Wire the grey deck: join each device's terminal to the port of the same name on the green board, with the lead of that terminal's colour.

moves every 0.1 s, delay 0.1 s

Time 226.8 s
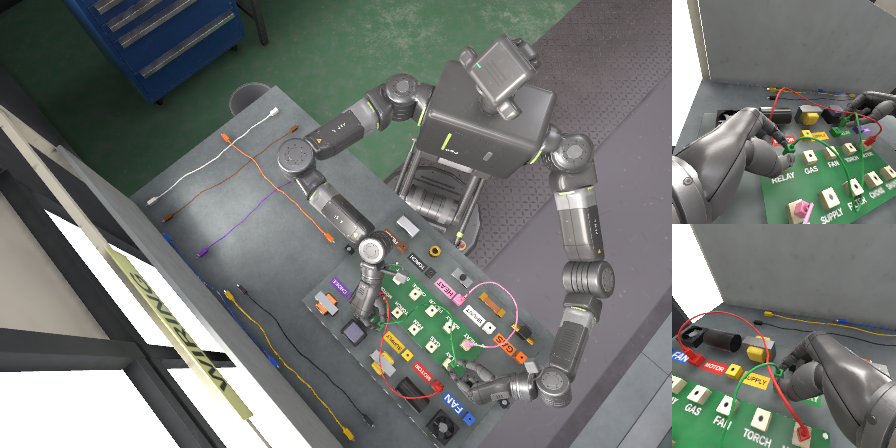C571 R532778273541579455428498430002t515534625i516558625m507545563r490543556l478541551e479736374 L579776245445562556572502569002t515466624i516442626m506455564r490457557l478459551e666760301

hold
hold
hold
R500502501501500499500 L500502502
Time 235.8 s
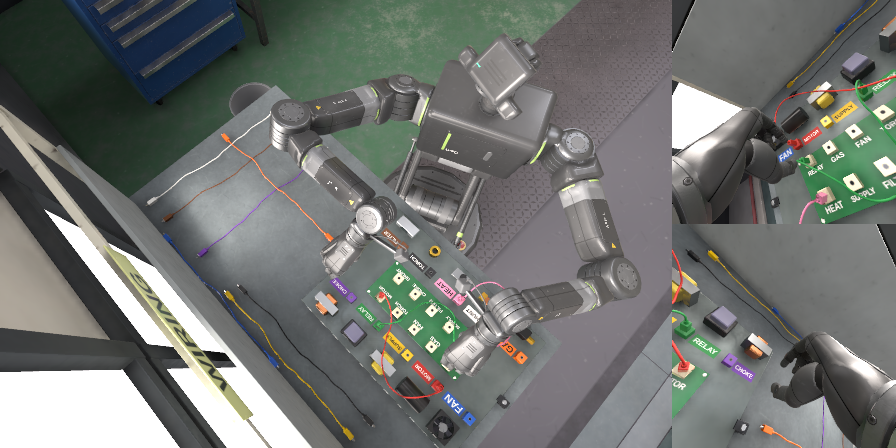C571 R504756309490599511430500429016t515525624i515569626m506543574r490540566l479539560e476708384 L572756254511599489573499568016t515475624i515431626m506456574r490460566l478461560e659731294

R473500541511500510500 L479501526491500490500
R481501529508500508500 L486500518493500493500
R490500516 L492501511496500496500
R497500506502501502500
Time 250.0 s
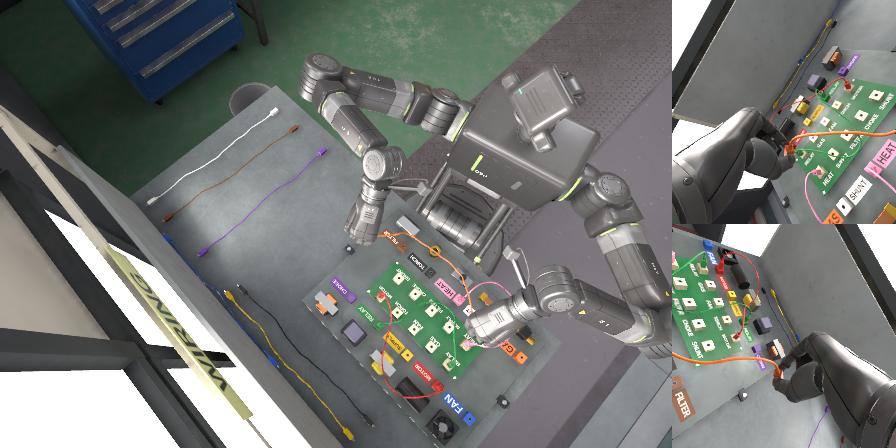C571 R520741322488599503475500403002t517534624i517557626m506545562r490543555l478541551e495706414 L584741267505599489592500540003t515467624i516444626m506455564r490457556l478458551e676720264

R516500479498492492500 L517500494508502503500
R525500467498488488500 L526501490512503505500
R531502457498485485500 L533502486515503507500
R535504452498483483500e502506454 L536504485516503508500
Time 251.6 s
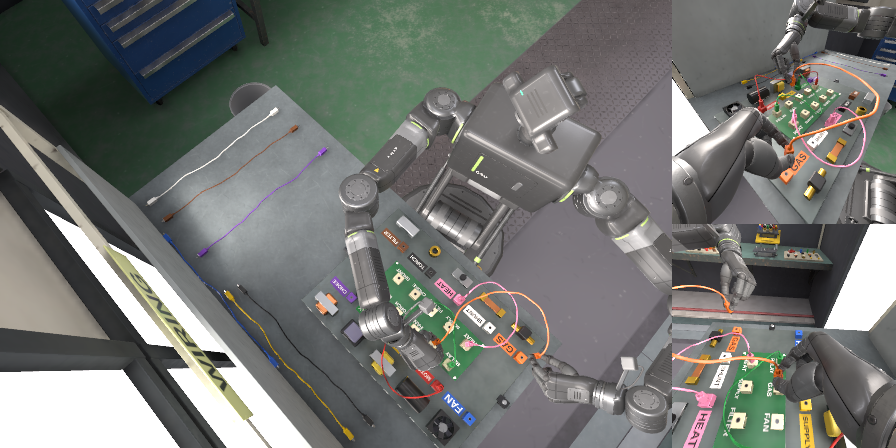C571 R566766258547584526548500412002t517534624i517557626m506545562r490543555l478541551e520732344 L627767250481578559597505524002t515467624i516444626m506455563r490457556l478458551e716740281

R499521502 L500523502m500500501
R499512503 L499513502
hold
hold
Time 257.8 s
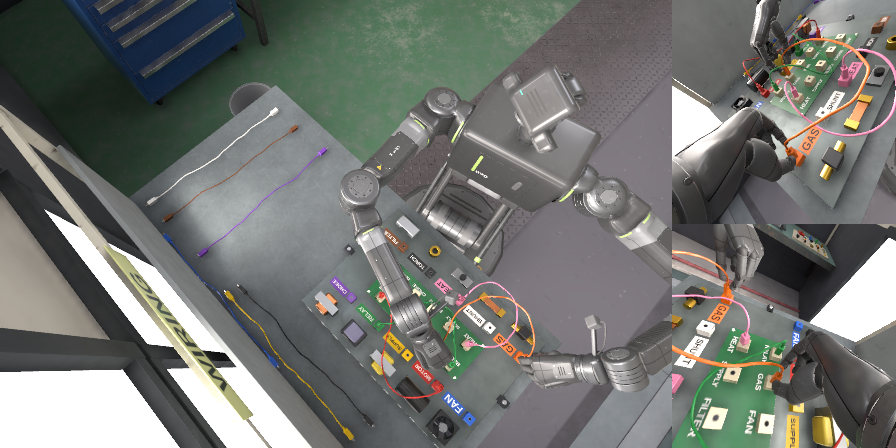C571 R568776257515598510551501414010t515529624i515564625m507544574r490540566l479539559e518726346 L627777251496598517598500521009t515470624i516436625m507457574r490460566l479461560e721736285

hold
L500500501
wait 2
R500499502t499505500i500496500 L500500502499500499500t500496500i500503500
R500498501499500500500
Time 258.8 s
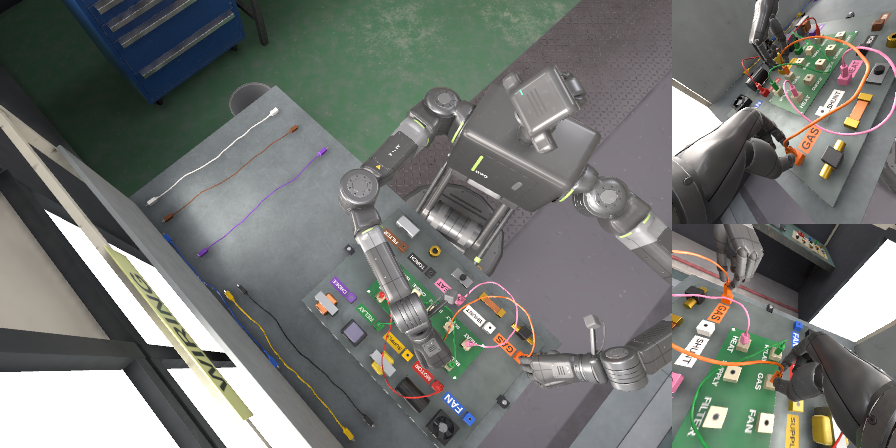C571 R567776257515598509551500414002t515535624i516560625m507544574r490540566l479539559e518726346 L628778251497599517598499521003t515466624i516439625m507457574r490460566l478461560e721736285

Rt500499500 Lt500497500i500504500
Rt501505498i501496498m500500499 Lt500497500i500499500
Rt501508497i501493497m500500497r500501498l500500498 Lt500501500i500501500
Rr500500497 Lt501496498i501506498l501499499
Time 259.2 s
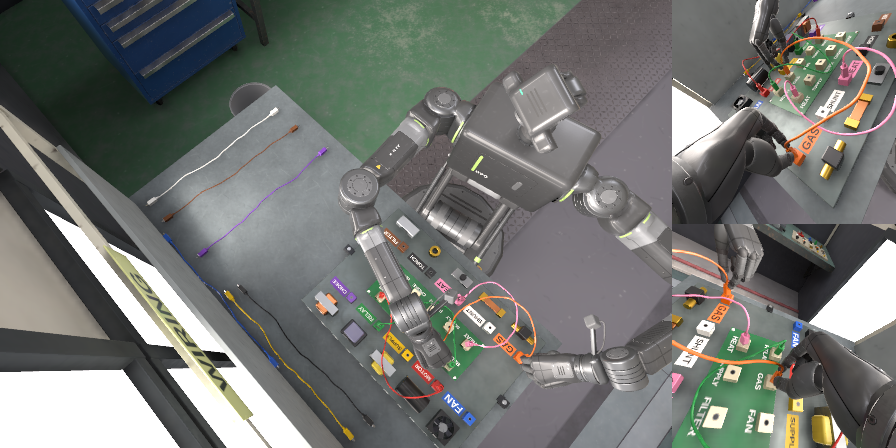C571 R567775257515598509551500414000t515536625i516557625m507544574r490540566l479539559e518726346 L628777251497599517598499521000t515464624i516442626m507457574r490460566l478461560e721736285

Rt500507498i501494498m500500497l501500497 Lt501495498i501508498m500500498r500499498l501499498
Rt500508498i501493498m500500497r500500497 Lt501494498m500500497r500500497l501500497
Rt500509497i501492497m500500497r500500497l501501498 Lm500500497r500500497l500500497
Rt500505499i501496499m500500497r500500497l500500498 Lt501494498i501506498m500500497r500500497
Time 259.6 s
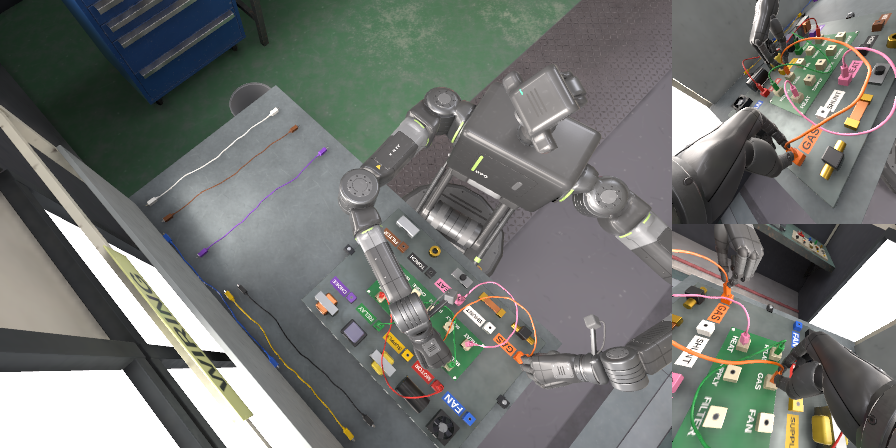C571 R567775257515598509551500414000t516539624i516556625m507544571r490540563l479539557e518726346 L628777251497599517598499521000t515463623i516445625m507457572r490460564l479461558e721736285

R499501502m500500497r500500497l500500498 L500501501t501492498i501507497m500500497r500500497l500500498
R498502502m500500497r500501498l500501498 L501502500t501495499i501504498m500500497r500500497l501499498
R498505502t500506498i501494498 L501505500t500496499i500503499m500500497r500499497l501499498
R498507502t500507498i501492498m500500498r499501499l500501499 L501507500500500500500t500495499i500504499m500500497l500499498
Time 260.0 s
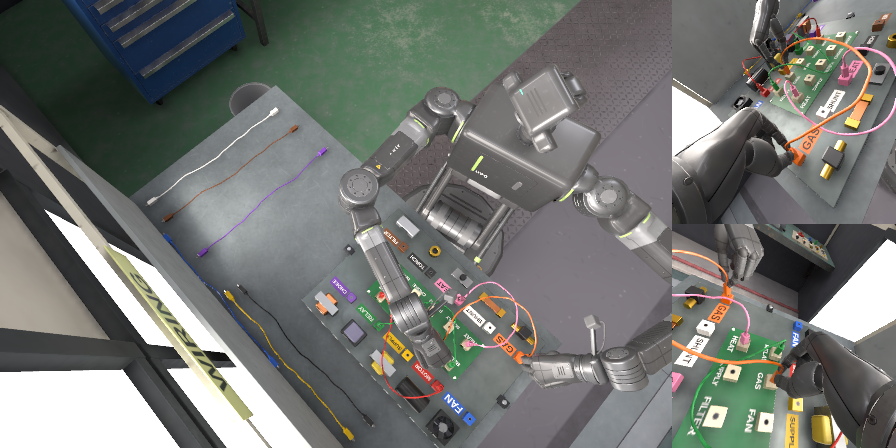C571 R567775257515598509551500414000t516539624i516557625m507544567r490540559l479540554e518726346 L628778251497599517598499521000t515462624i516445624m507457569r490460561l479460555e721736285

R498510502t500508497i501491497m500501498r499501498l500501498 L501510500t500494498i501506498r500499498l500499498
R498513502t500509497i501490497m500501498 L501513500t500493498i501507498m500499498r500499498
R498515501t501511496i502488496m500501498r500501498 L501514501t500491497i501508497m500499498l500499498
R498516501 L501513501t501490497i502509497m500499498r500499498
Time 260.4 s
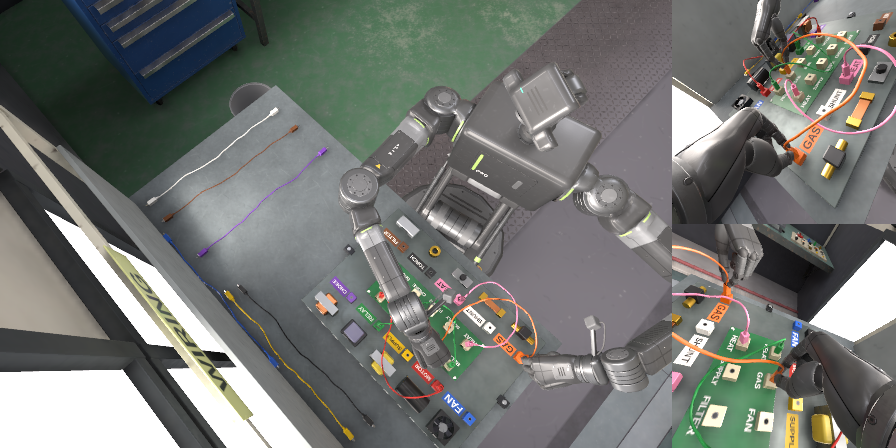C571 R567776257515598508551499414000t516539624i516556625m507545564r490542557l478541552e518727346 L628779250496599516598500521000t515462624i516445624m507456566r490459558l479459553e721737285

Rr500501499 L502512501t501489497m500499498
R499513502t500512496r500501499 Lr499499499
Li501509497
hold
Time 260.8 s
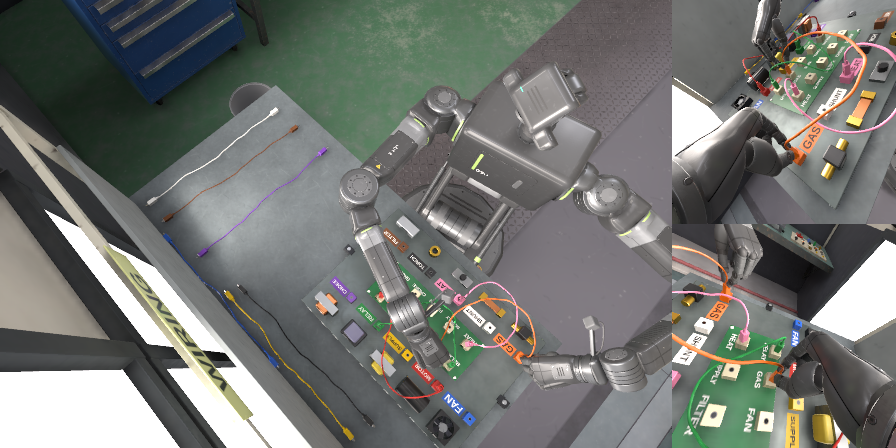C571 R567777257516598508551499414000t516539624i517555625m507545563r490542556l478541551e518728346 L628779250496599516598501521000t516462624i517446624m507455563r490458556l478458551e721737285

hold
hold
R500509502 L501509501
R500505502t499506498i500495498m500500502r500499502l500500501 L501505501t500495498i500503499m500500502r500500502l501501501
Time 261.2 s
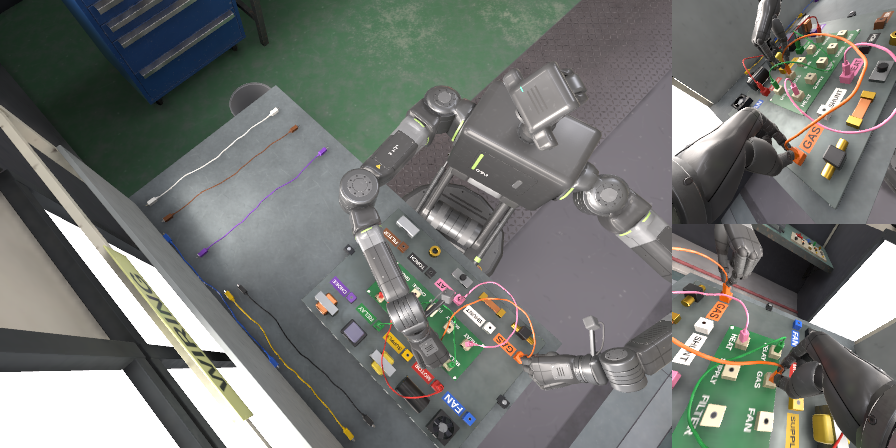C571 R567777257516598508551499414000t516539624i517555625m507545563r490543556l478541551e518728346 L628779250496599516598501521000t516462624i517447624m507455563r490458556l478458551e721737285

R500503502t499495500i499505500m499500504r500499504l501497503 L501503501t499505500i499492501m500501503r500501504l501503503
R500500502t499487500i498512500m499499506r500498508l500499504 L500501502t499512500i498485501m499501509r500501506l501502507
Rt499486500i499513500m500498508l500499504 Lt499513501i498484502m499501506r500501504
R500499502t499488500i499511500m500499506l500500503 L500499502t499512501i498485501l500500504
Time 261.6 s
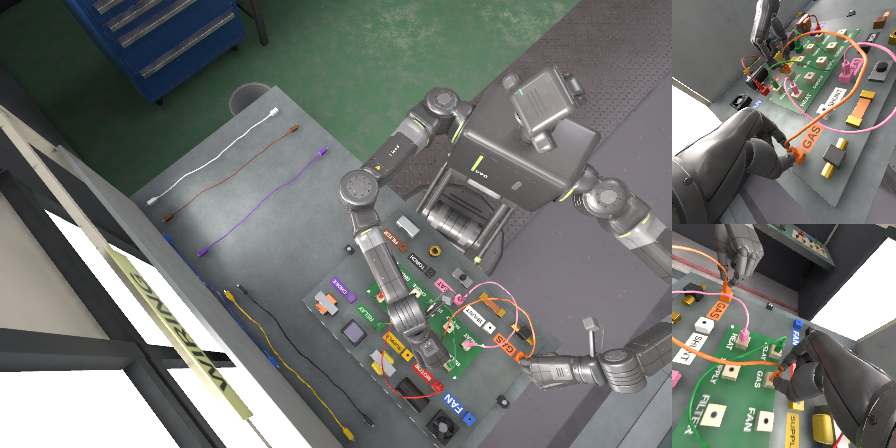C571 R567777257515598509551500414007t516532624i516562625m506545568r490541562l478540555e518728346 L628779250497599517598499521007t516469624i516438625m506456569r490459561l479461556e721737285

R499494503t499495500i499504500m500499504r500500502 L501493502t499504500i499496500m500500502r500500502
R497488502t500499500m500500502r500500502l500500502 L501486499m500500502l500500502
R488476498499502501500t500501500e503489499 L499474488499500500500t500499500i500502500m500500502r500500502
R479467497498506502500l500500502e500481502 L495463478497501500500m500500502r500500502
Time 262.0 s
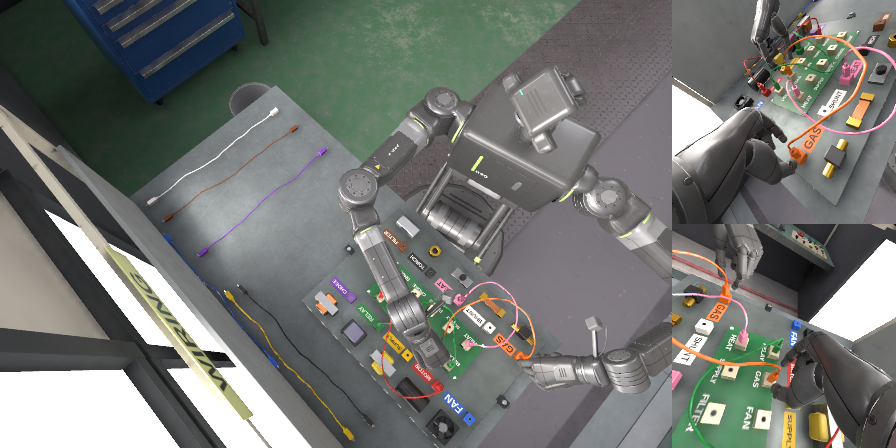C571 R566774257515598509551500414017t515524624i515569625m506543574r490540565l478539558e517727347 L628776249497599517598499521017t515475624i515430625m506456572r490459564l478461559e721737285

R478464509497515506500 L481461479494504499500m500500502
R485470526497523509500l501500501 L466467487490506498500r500501501
R492477537496527511500 L456476495488507497500r500501501
R496484540497528512500 L454482499488507497500e456497474
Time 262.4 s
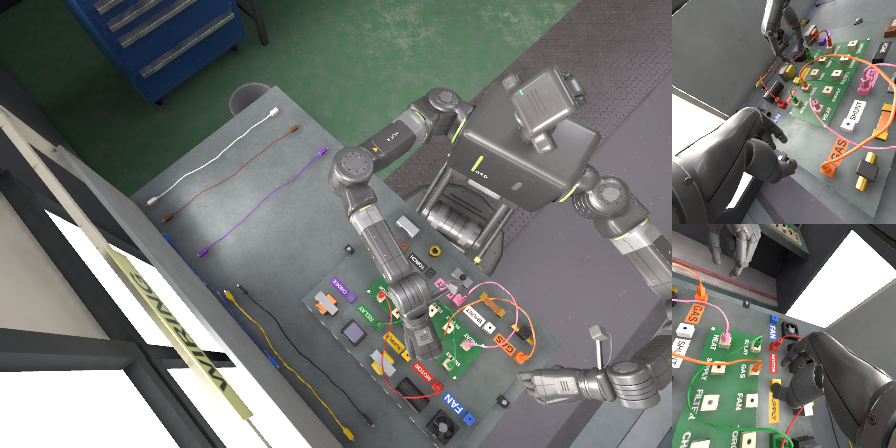C571 R558761262507600503530501404016t515525624i515569625m506543574r490540566l479539559e513713354 L618761241499600507599500515016t515475624i515431625m506457574r490459565l478461560e711737277

R499490541499529512500 L453488502488506498500
R499493540501529512500 L453492502487506499500
R500496540502529512500 L453495503487507499500
R500498540503529512500 L453497504487507499500
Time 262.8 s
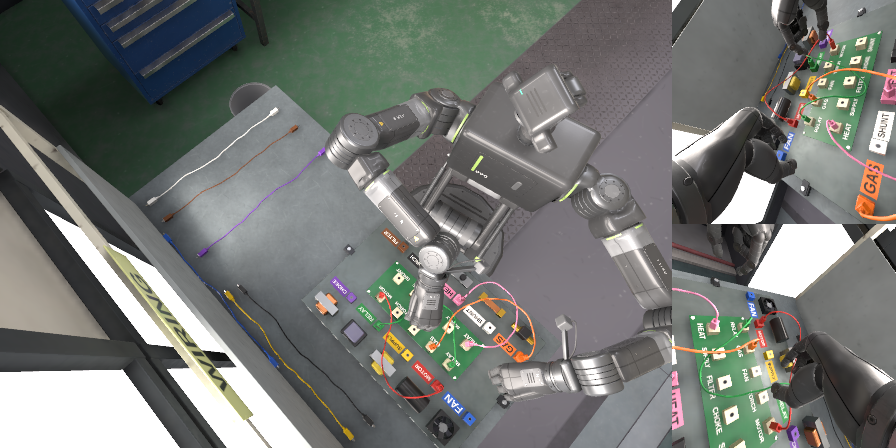C571 R556756278490599501490500401016t515525624i515569625m506543574r490541566l479539559e513695363 L599757241502599490600499506016t515475624i515431625m506457574r490460566l478461560e695735269

R501499540504529512500e526475492 L453499505488507500500
R501500540505528512500e529478489 L454500505488506501500
R501501537506526511500e528484487 L458500504488506501500
R501502533507524509500e523491487 L462501504489506500500
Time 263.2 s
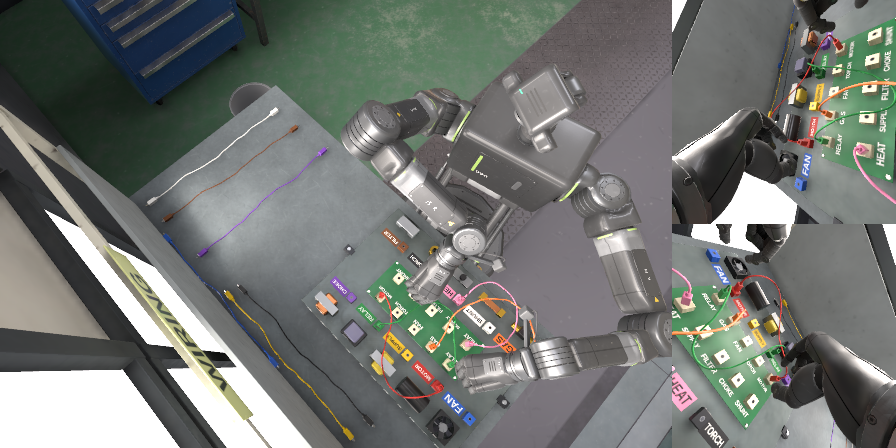C571 R556756294476596513452500412016t515525624i515569625m506543574r490541566l479539559e523683362 L580756241500596473600499497016t515475624i515431625m506457574r490460566l478461560e679734264

R501501523506517505500e516496489 L474500503493504500500
R501501514504509503500 L486500502496502501500
R501501507502504501500 L495499502
L499501502
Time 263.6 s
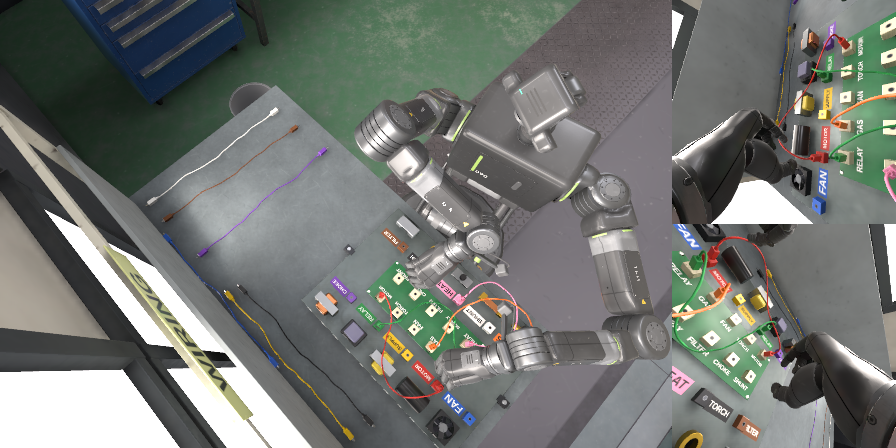C571 R556756302473593523435500424016t515525624i515569625m506543574r490541566l479539559e530679360 L571756242498593464600499492016t515475624i515431625m506457574r490460566l478461560e669734263

hold
hold
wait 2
R501501501
hold
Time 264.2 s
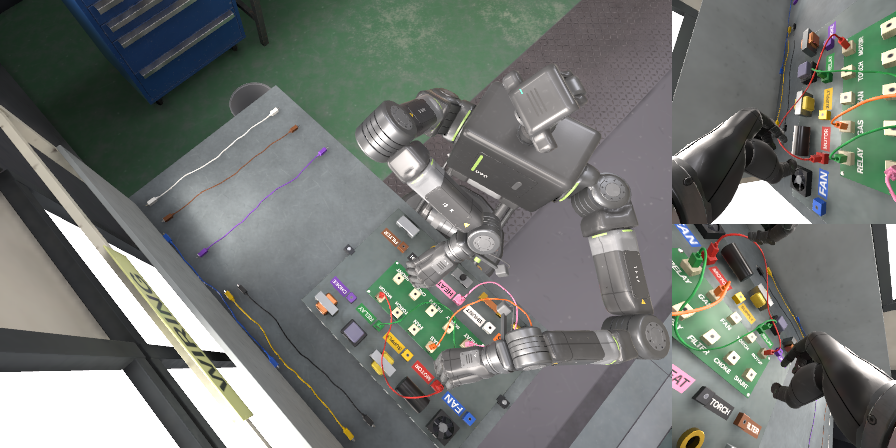C571 R556756303473593524435501424016t515525624i515569625m506543574r490541566l479539559e530679359 L570756242498593464600499492016t515475624i515431625m506457574r490460566l478461560e669734263

hold
hold
B501497497
B505489488
L499500502 B510476475
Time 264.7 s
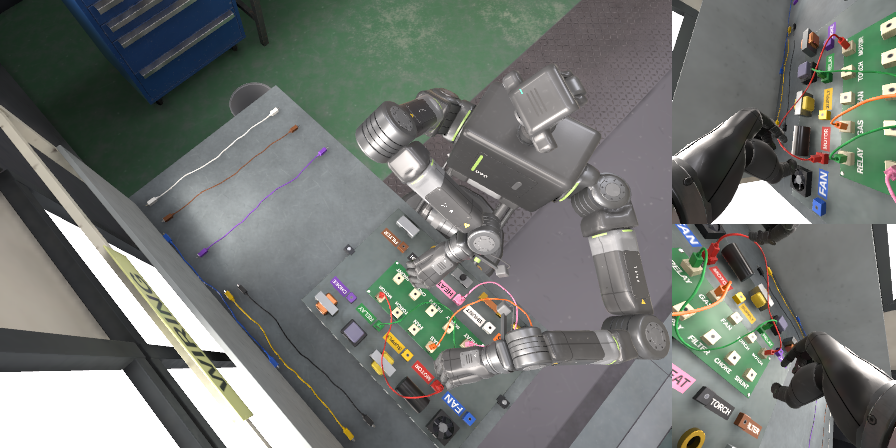C571 R556756303473593524435501424016t515525624i515569625m506543574r490541566l479539559e530679359 L570756242498593464600499492016t515475624i515431625m506457574r490460566l478461560e669734263

B515464462
B518453450
B521445442
B522440437
